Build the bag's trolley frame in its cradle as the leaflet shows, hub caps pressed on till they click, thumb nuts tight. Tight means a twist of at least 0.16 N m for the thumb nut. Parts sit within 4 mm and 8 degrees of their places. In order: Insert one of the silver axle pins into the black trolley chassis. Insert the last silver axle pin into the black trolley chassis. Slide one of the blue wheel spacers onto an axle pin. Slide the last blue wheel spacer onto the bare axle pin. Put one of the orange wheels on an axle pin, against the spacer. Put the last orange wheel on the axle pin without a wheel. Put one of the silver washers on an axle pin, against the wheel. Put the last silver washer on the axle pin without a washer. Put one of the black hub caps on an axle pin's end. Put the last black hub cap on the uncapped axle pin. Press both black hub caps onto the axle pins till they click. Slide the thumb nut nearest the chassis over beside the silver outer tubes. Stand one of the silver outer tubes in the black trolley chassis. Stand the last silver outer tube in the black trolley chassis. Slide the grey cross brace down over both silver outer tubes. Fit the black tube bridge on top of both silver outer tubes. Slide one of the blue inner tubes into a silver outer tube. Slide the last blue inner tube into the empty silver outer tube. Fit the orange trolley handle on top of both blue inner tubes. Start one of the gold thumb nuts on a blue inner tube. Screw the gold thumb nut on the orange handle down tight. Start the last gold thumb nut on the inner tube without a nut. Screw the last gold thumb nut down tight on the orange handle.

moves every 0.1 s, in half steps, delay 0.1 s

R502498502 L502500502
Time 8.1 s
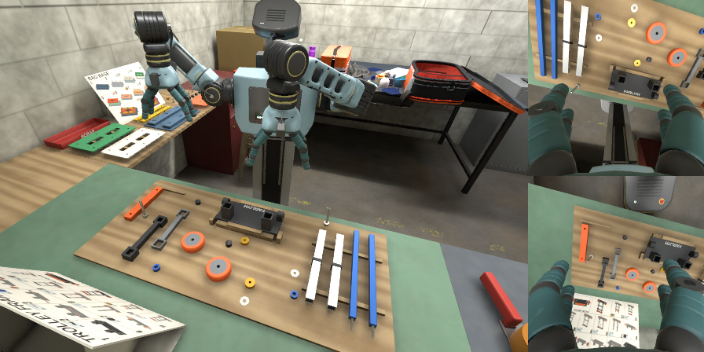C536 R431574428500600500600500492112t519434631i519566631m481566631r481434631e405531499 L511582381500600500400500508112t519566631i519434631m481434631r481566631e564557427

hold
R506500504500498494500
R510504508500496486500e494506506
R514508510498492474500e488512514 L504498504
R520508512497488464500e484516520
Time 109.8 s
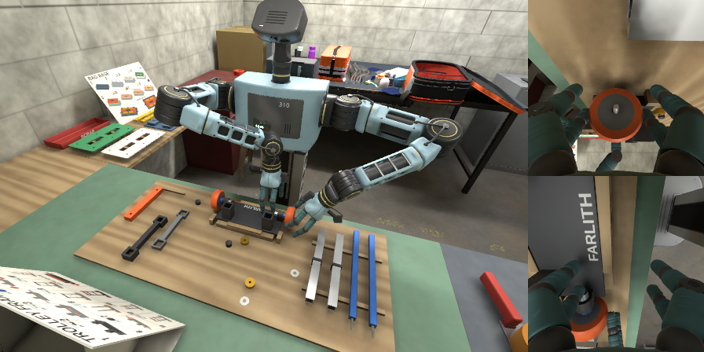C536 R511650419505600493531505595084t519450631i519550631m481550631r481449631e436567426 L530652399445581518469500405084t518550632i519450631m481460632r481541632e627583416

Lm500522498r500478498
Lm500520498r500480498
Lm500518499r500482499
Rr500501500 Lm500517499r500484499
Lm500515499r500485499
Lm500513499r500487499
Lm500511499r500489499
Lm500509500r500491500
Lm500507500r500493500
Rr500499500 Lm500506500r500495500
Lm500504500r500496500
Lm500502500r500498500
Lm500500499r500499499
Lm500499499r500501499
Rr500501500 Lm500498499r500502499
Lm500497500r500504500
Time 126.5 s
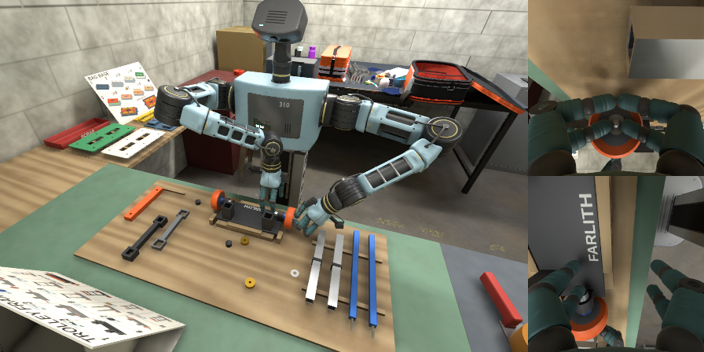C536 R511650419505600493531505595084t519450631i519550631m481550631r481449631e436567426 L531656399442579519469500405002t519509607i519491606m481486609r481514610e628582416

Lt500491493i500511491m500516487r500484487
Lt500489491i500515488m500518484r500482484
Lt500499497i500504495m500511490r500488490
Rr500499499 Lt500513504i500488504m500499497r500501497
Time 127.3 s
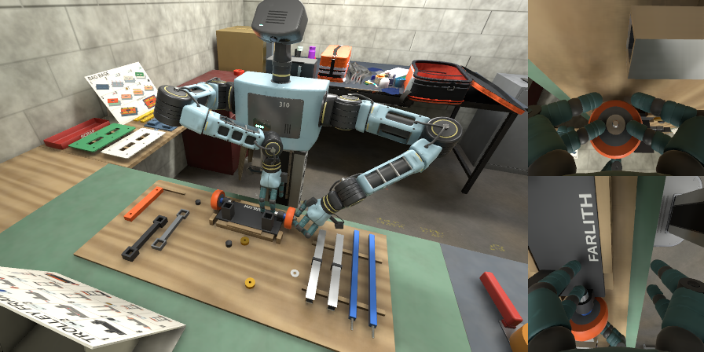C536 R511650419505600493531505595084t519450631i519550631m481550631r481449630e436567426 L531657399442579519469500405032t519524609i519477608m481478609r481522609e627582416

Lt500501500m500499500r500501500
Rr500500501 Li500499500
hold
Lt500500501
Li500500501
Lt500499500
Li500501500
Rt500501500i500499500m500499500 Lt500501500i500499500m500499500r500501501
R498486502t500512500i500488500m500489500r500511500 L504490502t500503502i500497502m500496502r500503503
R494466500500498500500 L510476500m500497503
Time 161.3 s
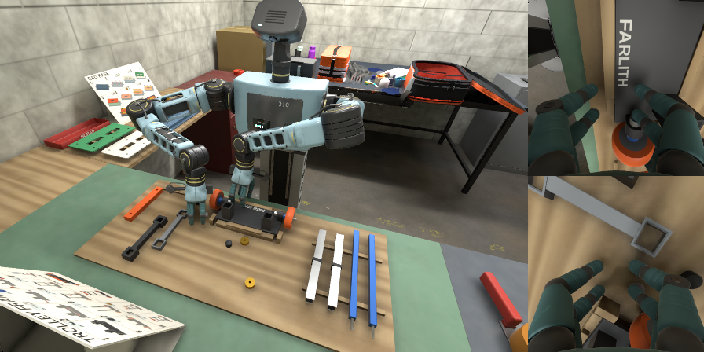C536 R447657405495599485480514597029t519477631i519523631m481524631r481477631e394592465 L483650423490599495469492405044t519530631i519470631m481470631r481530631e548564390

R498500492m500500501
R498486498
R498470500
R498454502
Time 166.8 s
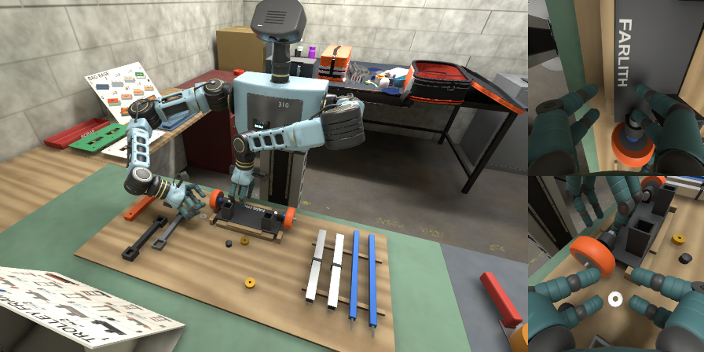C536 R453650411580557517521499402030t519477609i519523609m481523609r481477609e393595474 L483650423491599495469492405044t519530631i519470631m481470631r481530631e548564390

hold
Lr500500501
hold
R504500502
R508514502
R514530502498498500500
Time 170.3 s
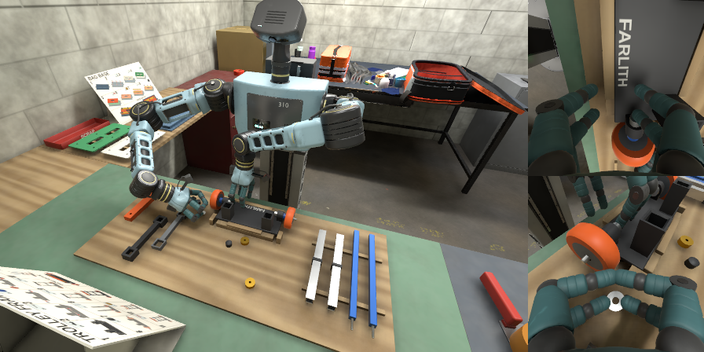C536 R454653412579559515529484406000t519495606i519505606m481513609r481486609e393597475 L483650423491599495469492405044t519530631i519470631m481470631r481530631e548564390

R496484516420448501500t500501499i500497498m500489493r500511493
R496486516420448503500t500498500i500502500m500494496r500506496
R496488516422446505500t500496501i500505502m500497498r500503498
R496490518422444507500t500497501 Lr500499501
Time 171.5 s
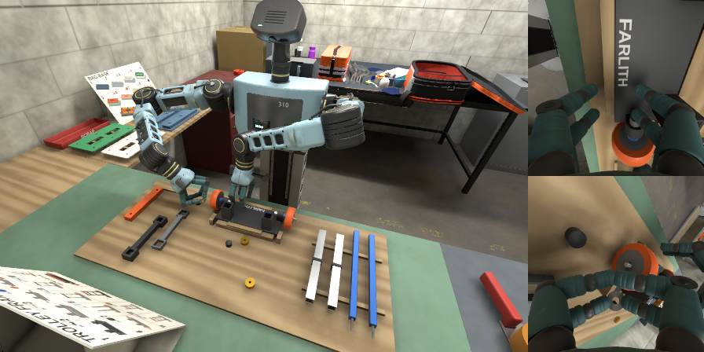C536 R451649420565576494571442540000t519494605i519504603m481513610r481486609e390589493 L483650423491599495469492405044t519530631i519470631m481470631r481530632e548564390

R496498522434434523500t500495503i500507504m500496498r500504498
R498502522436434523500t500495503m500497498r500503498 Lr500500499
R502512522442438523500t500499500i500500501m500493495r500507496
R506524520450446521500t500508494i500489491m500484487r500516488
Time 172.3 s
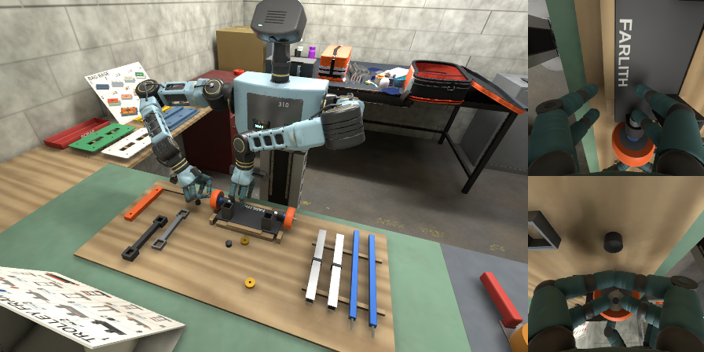C536 R451654425555582482531500595000t519494604i519504602m481513610r481486609e390585501 L483650423491599495469492405044t519530631i519470631m481470631r481530631e548564390

Rt500501500i500499499m500487490r500513491
Rt500497502i500503502m500491494r500509495 Lr500501501
Rt500495503i500507504m500496497r500503498
Rt500495503m500497498
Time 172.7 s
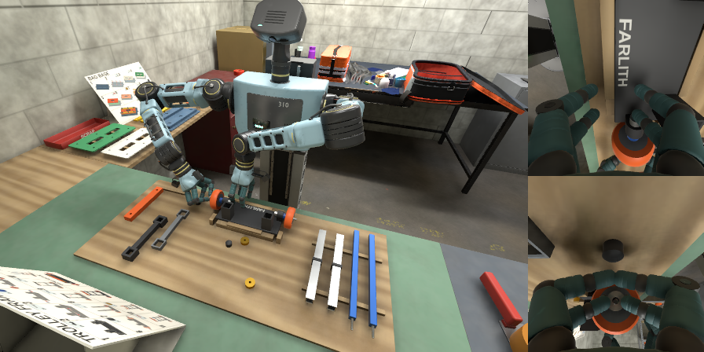C536 R452657425555582482531500595000t519493606i519506604m481513610r481486609e390587500 L483650423491599495469492405044t519530631i519470631m481470631r481530631e548564390

Rt500498502i500504503
Rt500505497i500494497m500490493r500510493
Rt500512491i500485488m500482484r500518485
Rt500514487i500480481m500477476r500523477 Lr500499500
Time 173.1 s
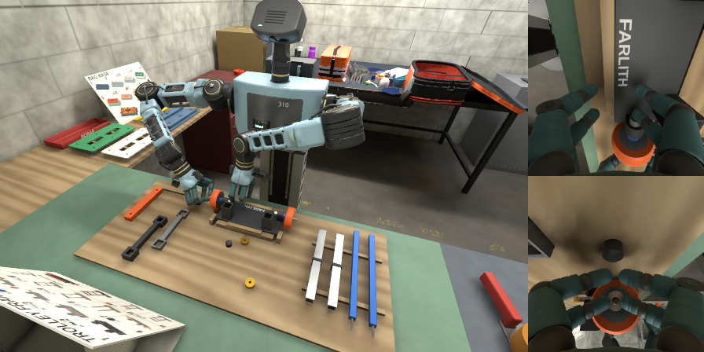C536 R452657425555582482531500595003t519490608i519510606m481513610r481486609e390587500 L483650423491599495469492405044t519530631i519470631m481470631r481531631e548564390

Rt500509492i500486487m500477477r500523478
Rt500505496i500491493m500480482r500520483
R502500500500498498500t500502499i500496497m500484487r500516488
R504500500498498494500t500499501i500500499m500488491r500512492
R508500500498498492500t500497502i500504502m500493495r500507495
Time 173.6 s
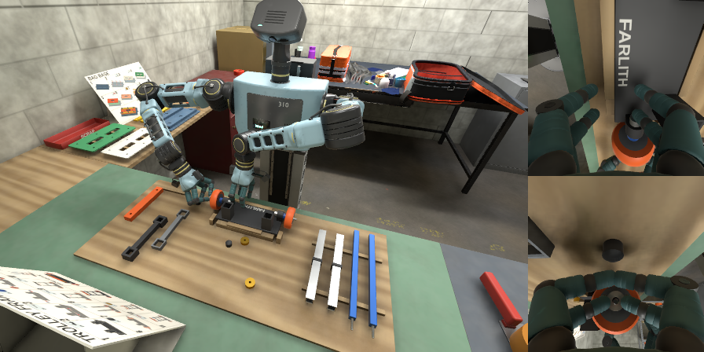C536 R452657425555581482531500595000t519494605i519504603m481513610r481486609e390587500 L483650423491599495469492405044t519530631i519470631m481470631r481530631e548564390

R512500498t500495503i500507504m500497498r500503498 Lr500500499
R514498498
R516498496t500502499i500498499m500491494r500509494
R516498496t500510492i500487489m500483485r500517486
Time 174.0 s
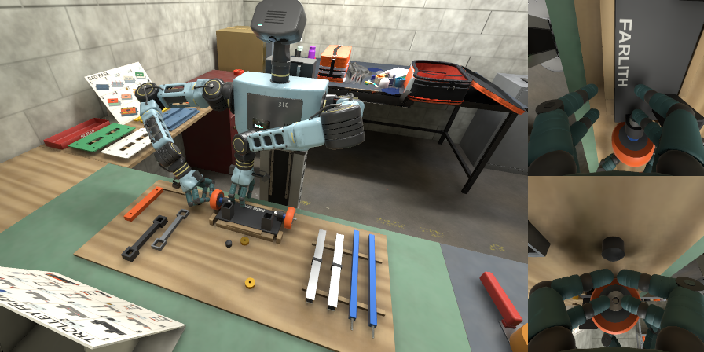C536 R453657425558579482530499595004t519489608i519510606m481513610r481486609e390587499 L483650423491599495469492405044t519530631i519470631m481470631r481530631e548564390

R512498498t500514487i500481481m500477476r500523477
R508498500t500510492i500486487m500477477r500523478
Rt500505496i500492494m500480482r500519483
Rt500502499i500496498m500484487r500516488 Lr500500501
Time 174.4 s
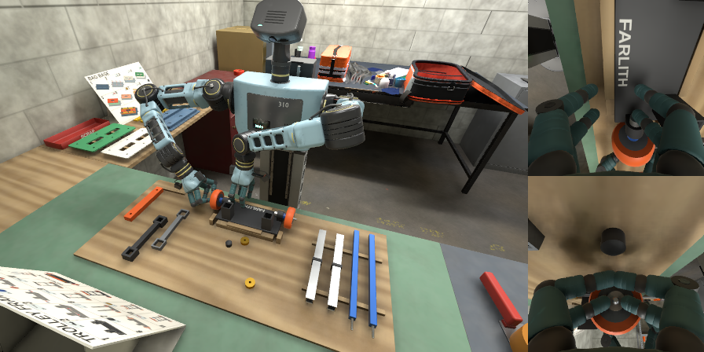C536 R455657424558579482530499595000t519495604i519504602m481513610r481486609e390588498 L483650423491599495469492405044t519530631i519470631m481470631r481530631e548564390

Rt500499501i500500501m500488491r500512492
Rt500496502i500504503m500493495r500507495
Rt500495503i500507504m500497498r500503498
hold
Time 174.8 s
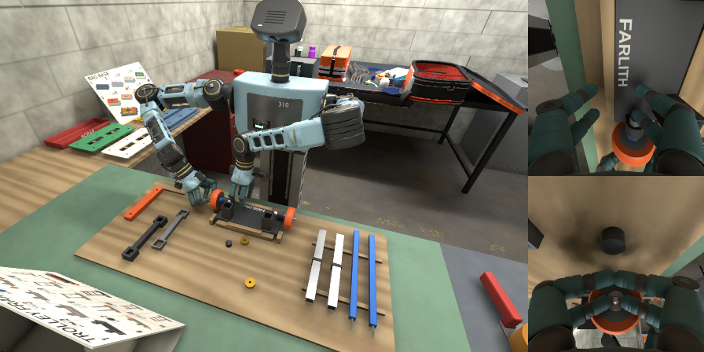C536 R455657424558579482530500595000t519492606i519506604m481513610r481486609e390588498 L483650423491599495469492405044t519530631i519470631m481470631r481530631e548564390

Rt500503499i500497498m500490493r500510493
Rt500510492i500486488m500482484r500518485
Rt500514487i500481481m500477476r500523477
Rt500510492i500487488m500477477r500523478
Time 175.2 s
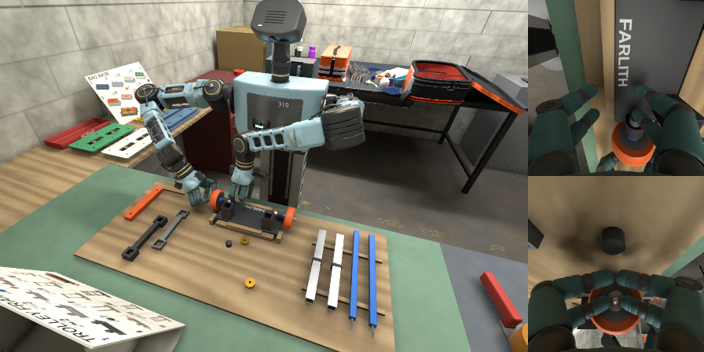C536 R455657424558579482530500595000t519493605i519505603m481513610r481486609e390588498 L483650423491599495469492405044t519530631i519470631m481470631r481530631e548564390

Rt500506496i500492494m500480482r500520483
Rt500502499i500496498m500484487r500516488
Rt500499500i500500501m500488491r500512491 Lr500500499
Rt500497501i500504502m500492494r500508494
Rt500495502i500507503m500494495r500506496
Rt500488503i500514504m500502498r500499498
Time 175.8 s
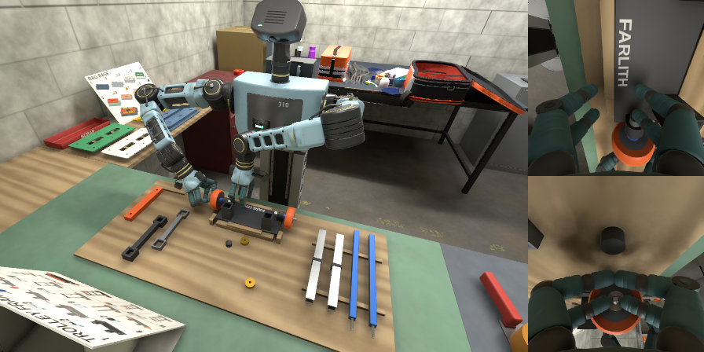C536 R455657424558579482530500595000t519491606i519506604m481513610r481486609e390588498 L483650423491599495469492405044t519530631i519470631m481470631r481530631e548564390

Rt500483503i500519504m500509499r500492499
Rt500485502i500516503m500511500r500490500
Rt500492501
Rt500498500i500504501
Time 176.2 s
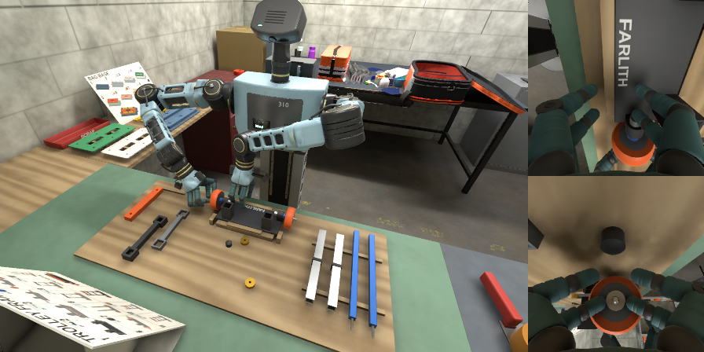C536 R455657424558579482530500595033t519475609i519524608m481521609r481479609e390588498 L483650423491599495469492405044t519530631i519470631m481470631r481530631e548564390

Rt500499500 Lr500500501
Ri500501500
hold
Rt500499500
Rt500500501
Rt500500501i500500501
R500494502t500497503i500503503m500503503r500497503
R492480504
R478460508r500497502
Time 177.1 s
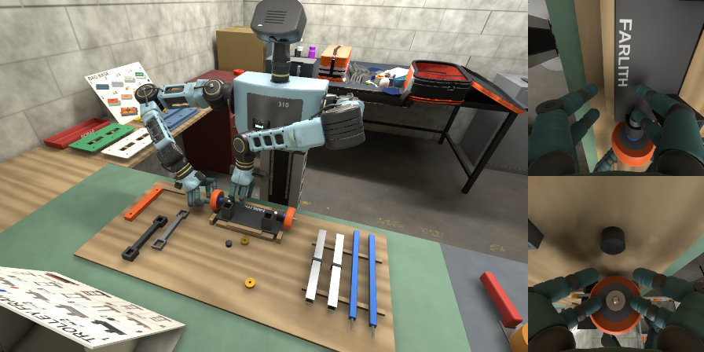C536 R455657424558579482530499595034t519474610i519525610m481525610r481475610e390588498 L483650423491599495469492405044t519530631i519470631m481470631r481530631e548564390

R458438515
R438424523
R422420527 Lr500500499
R418424529e517454562
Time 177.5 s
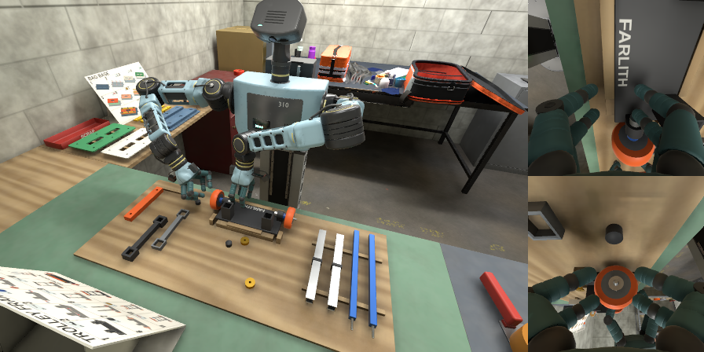C536 R449648426558579482530500595039t519472612i519527612m481527612r481473612e390582505 L483650423491599495469492405044t519530631i519470631m481470631r481530631e548564390

R428438525e517470552
R446454519
R470474510
hold
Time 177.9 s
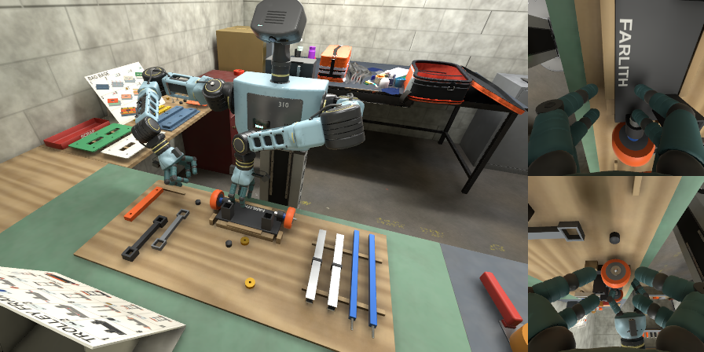C536 R436637430558579481531500595039t519472612i519527612m481527612r481473612e393575514 L483650423491599495469492405044t519530631i519470631m481470631r481530631e548564390

R498496502
Lr500500501
hold
R502498502
Rt500498503i500503504m500503503r500497504
Rt500488512i500513513m500513512r500487513
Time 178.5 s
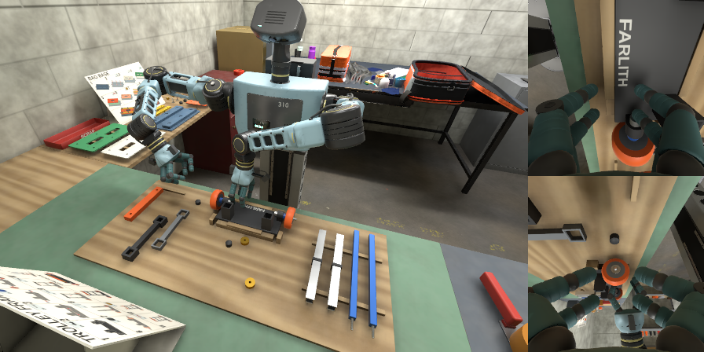C536 R434636431558579482530500595039t519472612i519527612m481527612r481473612e394575515 L483650423491599495469492405044t519530631i519470631m481470631r481530631e548564390

Rt500475517i500527518m500527518r500473518
Rt500468514i500529515m500529515r500471515
Rt500478507i500525508m500525508r500475508
Rt500489502i500515502m500515502r500485502 Lr500500499
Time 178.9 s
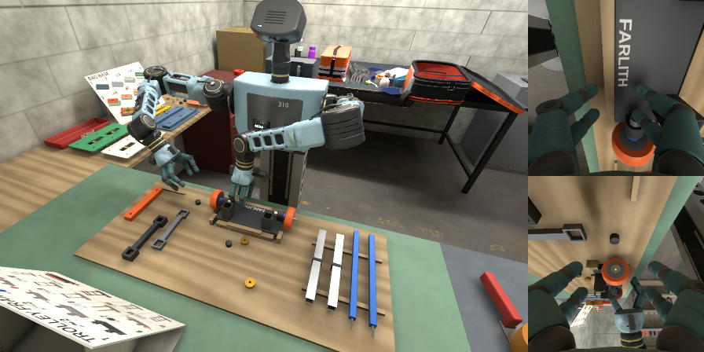C536 R434635431558579482530500595088t519447630i519551629m481551629r481449629e394575515 L483650423491599495469492405044t519530631i519470631m481470631r481530631e548564390

Rt500495500m500508500
hold
Rt500501500i500498500m500498500r500502500
R504500500506506498500t500512500i500488500m500488500r500512500
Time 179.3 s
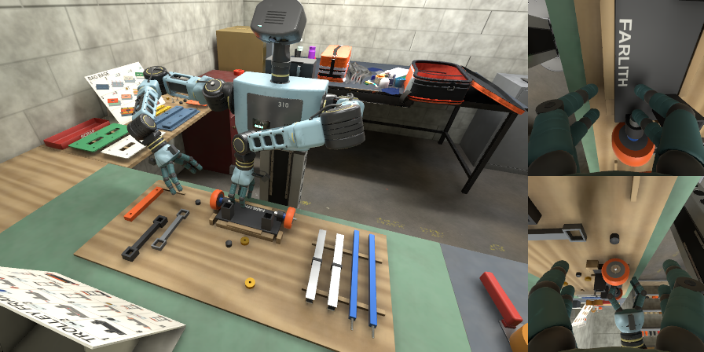C536 R434635431558579482530500595112t519434631i519566631m481566631r481434631e394575515 L483650423491599495469492405044t519530631i519470631m481470631r481530631e548564390

R506502500514514494500m500488500r500512500
R508506498528528490500t500510500i500489500m500489500r500511500
R508508498540542485500t500511500i500490500m500489500r500511500
R508508496552552481500t500511500i500489500m500489500r500511500 Lr500500501
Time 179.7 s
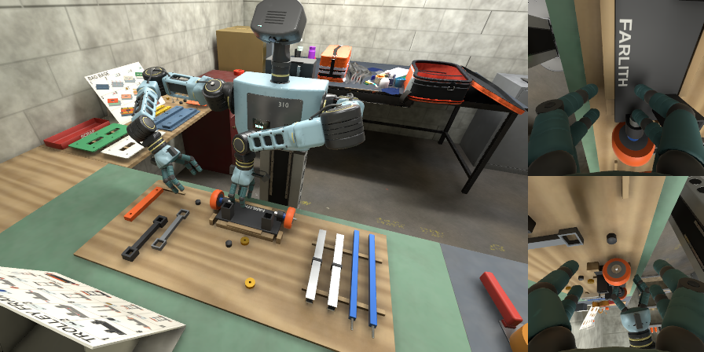C536 R435636431560579484539489591089t519448631i519553632m481553631r481448631e393575514 L483650423491599495469492405044t519530631i519470631m481470631r481530631e548564390

R510508496560558479500t500510500i500489500m500489500r500511500
R510508496564560479500t500511500i500490500m500489500r500511500
R510508496566560481500t500511500i500489500m500489500r500511500
R508508496568560483500t500510500i500489500m500489500r500511500
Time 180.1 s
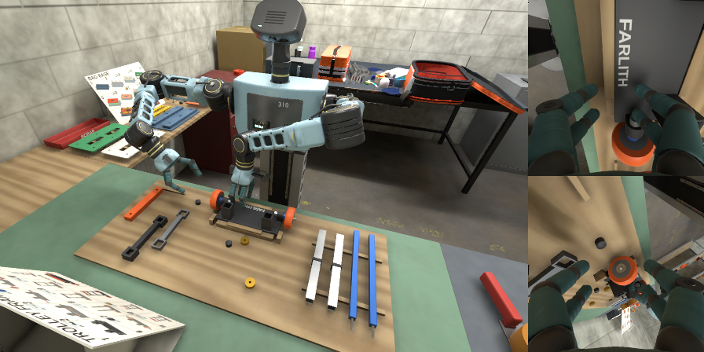C536 R436638430565576490563455563062t519462632i519540632m481540631r481461632e392578510 L483650423491599495469492405044t519530631i519470631m481470631r481530631e548564390

R508506498570560483500t500505500i500496500m500495500r500504500
R508506498570558485500t500503499i500495499m500495499r500505499
R508506498572558487500t500505499i500494499m500494499r500507499
R510508498574556489500t500501500i500498500m500499500r500502500
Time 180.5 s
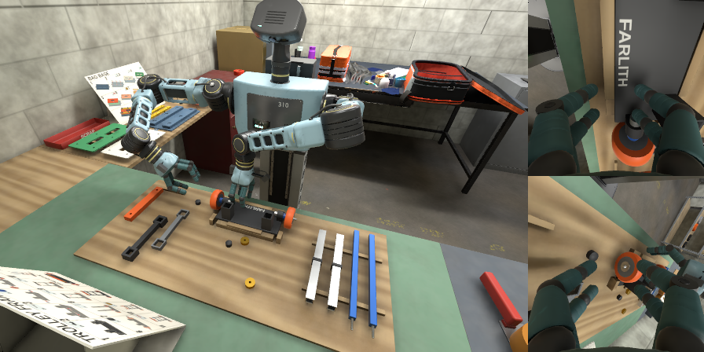C536 R437639429570572497571431515046t519470631i519532631m481532631r481468631e391581506 L483650423490599495469492405044t519530631i519470631m481470631r481530631e548564390

R508508496574556491500i500499500m500499500 Lr500500499
R508508498574554493500
R508508498574554493500
R508508498576552495500
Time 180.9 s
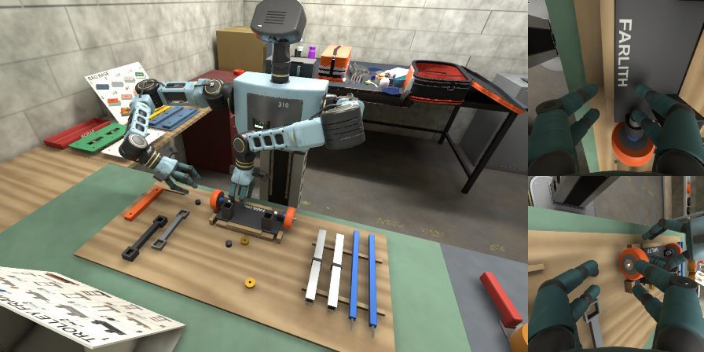C536 R438640429574567504563433462044t519470631i519530631m481530631r481470631e390584501 L483650423491599495469492405044t519530631i519470631m481470631r481530631e548564390

R508508498578552497500
R508508498578550499500e498512468
R508510498578550501500 Lr500500501
R510510496576546501500
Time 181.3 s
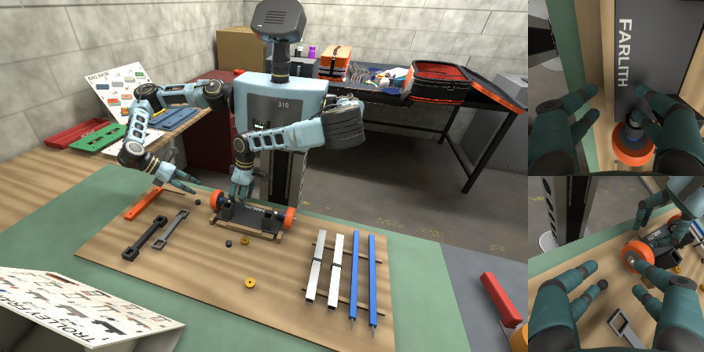C536 R439642428578562511544460420044t519470631i519530631m481530631r481470631e390587497 L483650423491599495469492405044t519530631i519470631m481470631r481530631e548564390

R510512498572542503500
R512520498556532503500
R512528500534520502500
R512528502516510502500
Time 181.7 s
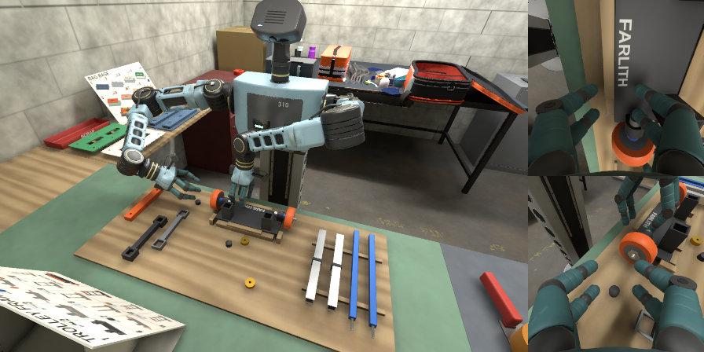C536 R441645428580558516523496403044t519470631i519530631m481530631r481470631e389589492 L483650423491599495469492405044t519530631i519470631m481470631r481530631e548564390

hold
hold
hold
hold
R504512500t500505500i500495500m500495500r500506500 Lr500500499
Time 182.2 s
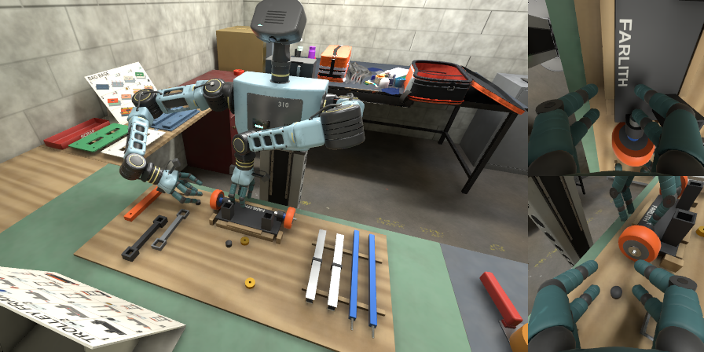C536 R442648428580557517520500402044t519470631i519530631m481530631r481470631e390591491 L483650423491599495469492405044t519530631i519470631m481470631r481530631e548564390

R508524500
R510534502t500506500i500495500m500495500r500506500
R510534502t500506500i500495500m500495500r500506500
R508528502t500506500i500495500m500495500r500506500
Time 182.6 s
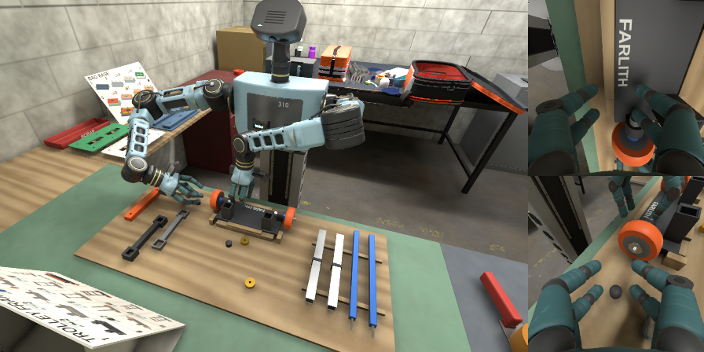C536 R443651428580557517520500402034t519475631i519526631m481525631r481475631e390592490 L483650423491599495469492405044t519530631i519470631m481470631r481530631e548564390

R506520502t500506500i500495500m500495500r500506500 Lr500500501
Rt500506500i500495500m500495500r500506500
R504504502t500506500i500495500m500495500r500506500
Rt500506500i500495500m500495500r500506500
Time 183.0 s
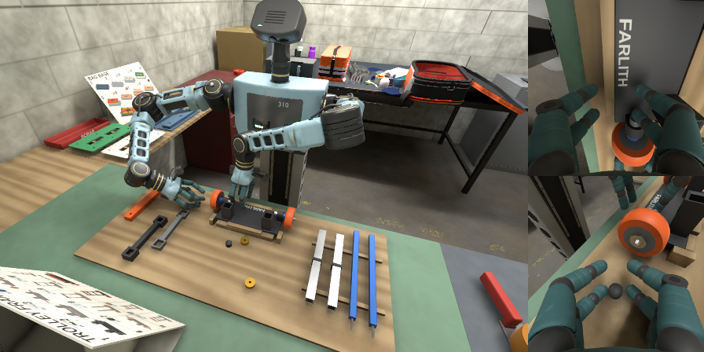C536 R443655428580557517520500402021t519483631i519520631m481520631r481482631e390593489 L483650423491599495469492405044t519530631i519470631m481470631r481530631e548564390

Rt500506500i500495500m500495500r500506500
Rt500506500i500495500m500501500r500501500
Rt500506500i500495500m500501500
Rt500505500i500495500r500500499 Lr500500499
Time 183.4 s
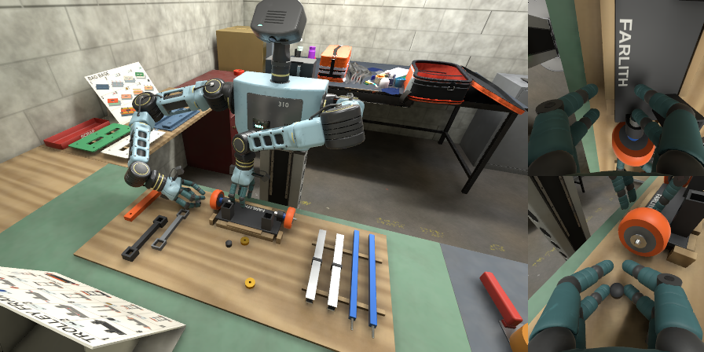C536 R443655428580557517520500402008t519490631i519515631m481518632r481485632e390593489 L483650423490599495469492405044t519530631i519470631m481470631r481530631e548564390

Ri500495500
Ri500495500r500501499
Ri500495500
Rt500502499i500498499m500497499r500503499
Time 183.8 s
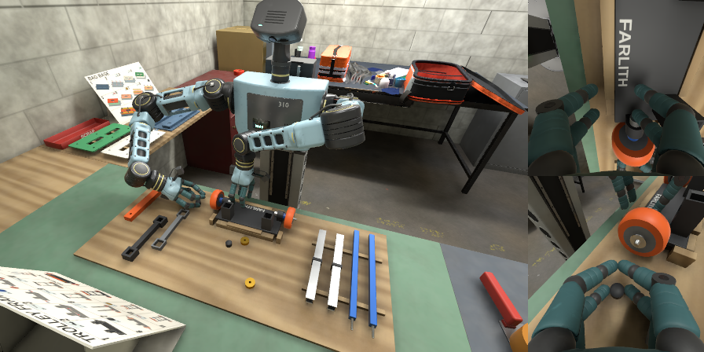C536 R444655428580557517520500402000t519495632i519509631m481519632r481484631e390593489 L483650423491599495469492405044t519530631i519470631m481470631r481530631e548564390

Rt500506498i500494497m500492498r500507498
Rt500505498i500495497m500493498r500506498
Rm500494498
R502490502498498500500
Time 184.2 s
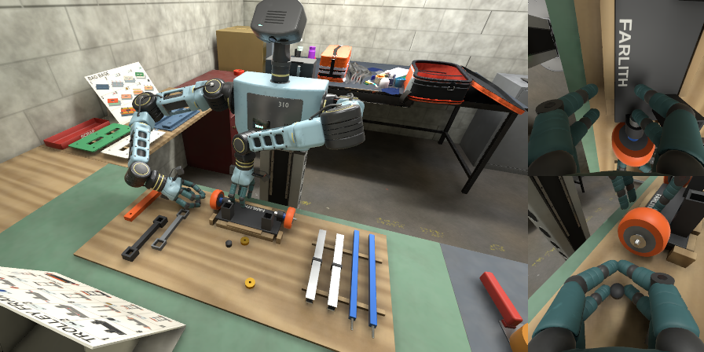C536 R444655428580557517520500402000t519496631i519509631m481518631r481485631e390593489 L483650423491599495469492405044t519530631i519470631m481470631r481530631e548564390

R502474502494496500500i500495498
R502464500480486498500
R502466500458472497500 Lr500500501
R502476502438458497500t500503498i500496498
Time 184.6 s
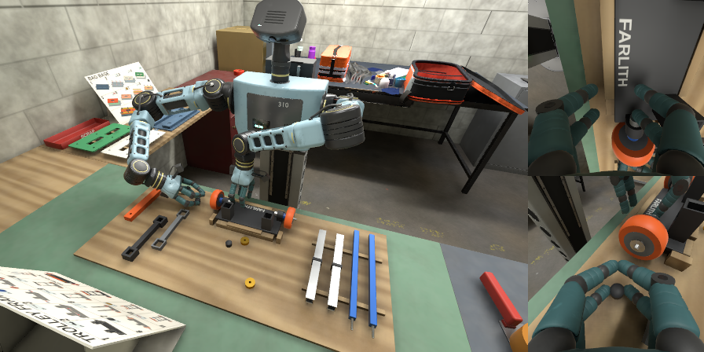C536 R443652428580558516523496403000t519496631i519509631m481518631r481485631e390592490 L483650423491599495469492405044t519530631i519470631m481470631r481530631e548564390

R502482502426448497500t500502498
R502484502422444497500
R504486500422442497500
R504486500422440497500
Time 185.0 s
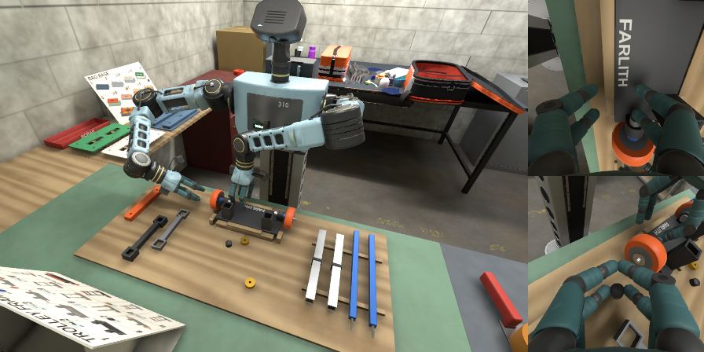C536 R443649428577563514547460421000t519496630i519509631m481517631r481485631e390590492 L483650423491599495469492405044t519530631i519470631m481470631r481530631e548564390

R504488500422438499500
R504488502424438499500
R506488502424436499500 Lr500500499
R506488500426434501500
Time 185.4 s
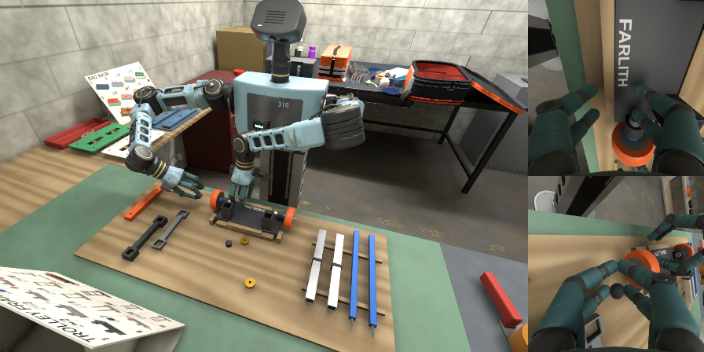C536 R444647428573568511567433468000t519496630i519509631m481517631r481485631e390589494 L483650423491599495469492405044t519530631i519470631m481470631r481530631e548564390

R506488500426434503500
R508490500428434503500
R510496500428432503500
R512500500430430503500t500502499
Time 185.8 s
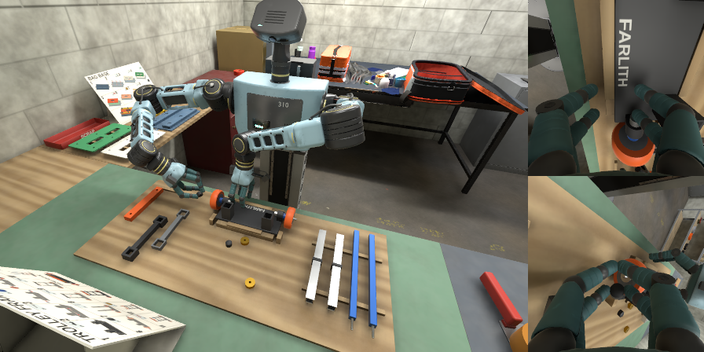C536 R444645427569572508569432525000t519496630i519509631m481517631r481485631e390588496 L483650423491599495469492405044t519530631i519470631m481470631r481530631e548564390

R512506498430430505500i500497498
R510508498434430507500
R512514498438434507500 Lr500500501
R514524498452448505500i500497499
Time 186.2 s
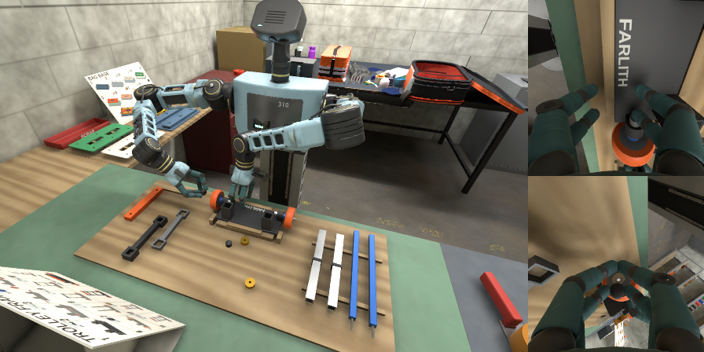C536 R446646427564576504549455574000t519496630i519509630m481517631r481485631e390588497 L483650423491599495469492405044t519530631i519470631m481470631r481530631e548564390

R518538498470468502500e500508488
R518540498
hold
R506510500
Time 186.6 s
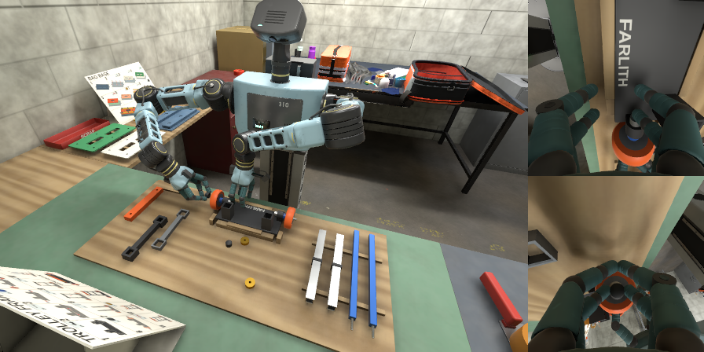C536 R448652426562578503529474592000t519496630i519509630m481517631r481485631e390589495 L483650423491599495469492405044t519530631i519470631m481470631r481530631e548564390

hold
hold
Lr500500499
R504502500498500498500
R506504500498500494500
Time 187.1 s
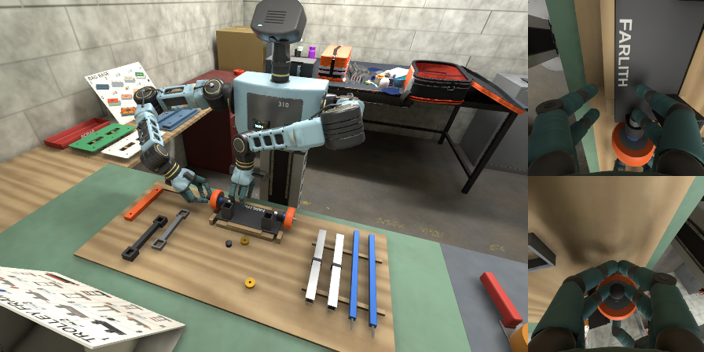C536 R449653426562578502529474592000t519496630i519509630m481517631r481485631e390590494 L483650423491599495469492405044t519530631i519470631m481470631r481530631e548564390

R510504500
R514502498
R516500498
R516498498 Lr500500501
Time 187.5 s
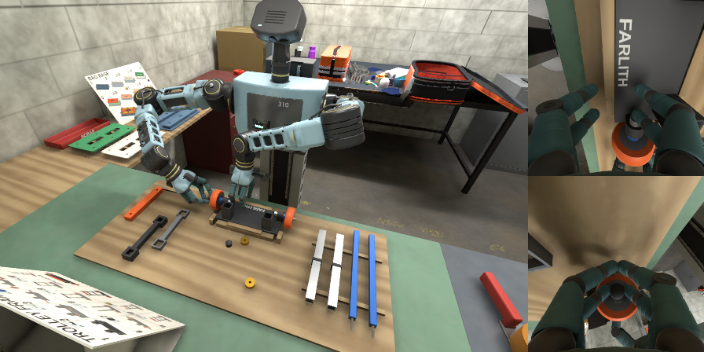C536 R450654426564577502529474592000t519496630i519509630m481517631r481485631e390590494 L483650423491599495469492405044t519530631i519470631m481470631r481530631e548564390

R514498498
hold
hold
hold
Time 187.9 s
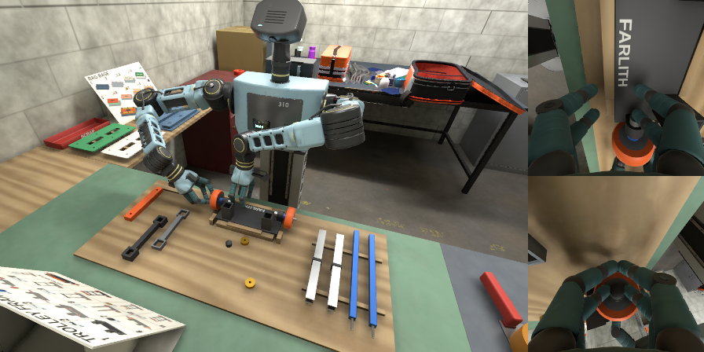C536 R452654425564577502529474592000t519496630i519509630m481518631r481485631e390591493 L483650423491599495469492405044t519530631i519470631m481470631r481530631e548564390

hold
Rt500498500i500500499m500497499r500503499
Rt500489501i500508501m500502500r500497500
Rt500481501i500515501m500506500r500492500 Lr500500499
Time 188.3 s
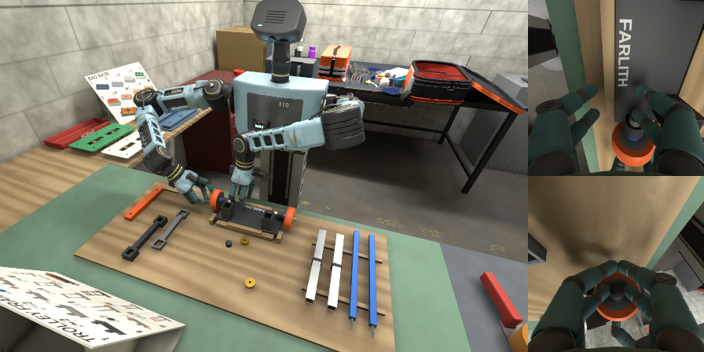C536 R452654425564577502529474592000t519494630i519509630m481518631r481485631e390591493 L483650423491599495469492405044t519530631i519470631m481470631r481530631e548564390

Rt500483500i500514501m500506500r500491500
Rt500490500
hold
Ri500501500r500499500
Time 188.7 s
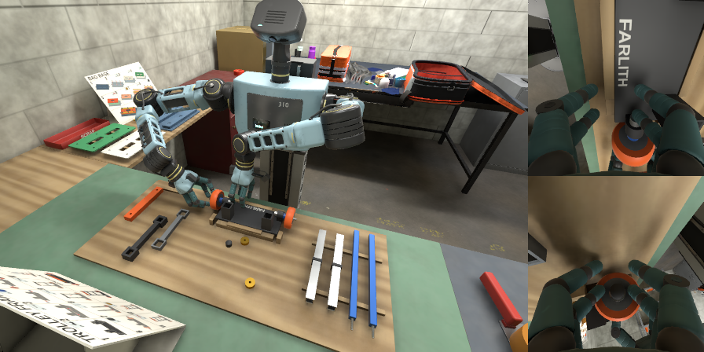C536 R452654425564577502529474592032t519476631i519524631m481524631r481476631e390591493 L483650423491599495469492405044t519530631i519470631m481470631r481530631e548564390

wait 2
R492478500t500491500i500509500m500509500r500491500 L502476500500500504500
R482458500t500479500i500521500m500521500r500479500 L502454494504500510500
R476440500t500469500i500532500m500531500r500468500 L500438468512502528500r500500501
R478436502m500526500 L495438436523502546500
